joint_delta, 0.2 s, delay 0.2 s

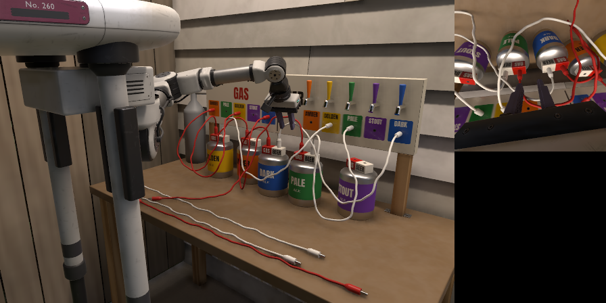R joints -44 104 79 103 100 88 109, 819 -65 297, 47 8 -88, -19 98 -1, 28. Torso joints 642. Base. Camera -215 -724 539, 71 65 -27, 67 -74 -1

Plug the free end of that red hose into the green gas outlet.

R496527480487394647195500 B500500500
